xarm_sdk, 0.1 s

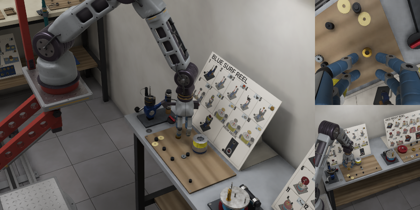R 613 -402 42, 0 0 -100, 46 89 0, 31, tips 19 -24 147, 18 23 147, -18 23 146, -18 -23 146. Base. Camera -119 -1538 1105, 39 72 -58, 88 -47 1
arm.set_servo_cartesian([612.6, -402.4, 41.8, -179.8, -0.1, 152.7])
arm.set_gripper_position(208)
arm.move_thumb(18.7, -23.8, 146.9)
arm.move_index(18.4, 23.1, 146.5)
arm.move_middle(-18.4, 23.3, 146.4)
arm.move_ring(-18.4, -22.9, 146.2)
base.move(0.0, 0.0, 0.0)

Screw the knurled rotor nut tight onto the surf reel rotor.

arm.set_servo_cartesian([612.4, -402.7, 23.3, -179.9, -0.1, 152.7])
arm.set_gripper_position(211)
arm.move_thumb(18.7, -24.3, 146.6)
arm.move_index(18.4, 23.4, 146.4)
arm.move_middle(-18.4, 23.4, 146.3)
arm.move_ring(-18.4, -23.3, 146.3)
